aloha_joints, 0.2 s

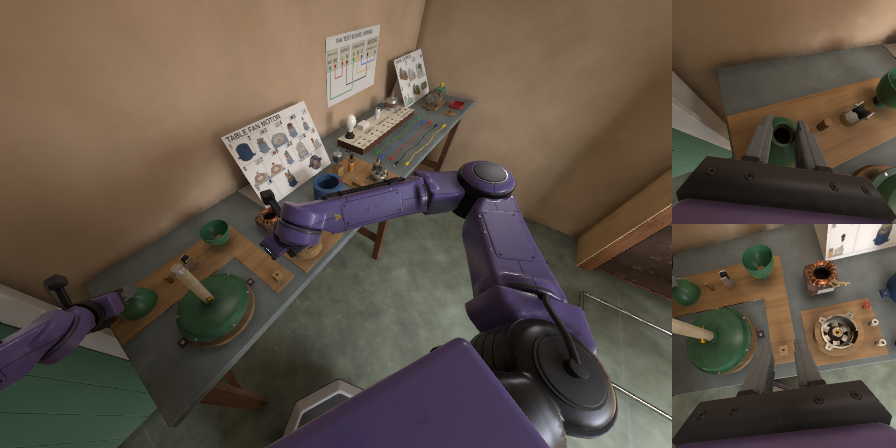R joints 96 40 85 122 39 80 39, 492 -30 967, 52 26 -82, 46 -89 0, 30. L joints 124 70 27 109 23 32 73, 590 384 861, 75 0 -66, 0 -100 1, 32. Torso joints 719. Base. Camera 121 -32 1432, 60 -27 -75, -41 -91 0
[2.166, 1.213, 0.476, 1.903, 0.400, 0.553, 1.273, 0.34, 1.670, 0.702, 1.485, 2.137, 0.688, 1.397, 0.679, 0.32, 0.719, 0.000, 0.000, 0.000]

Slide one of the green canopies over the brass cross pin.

[2.200, 1.213, 0.457, 1.911, 0.429, 0.561, 1.244, 0.00, 1.670, 0.701, 1.484, 2.137, 0.686, 1.398, 0.681, 0.32, 0.719, 0.000, 0.000, 0.000]
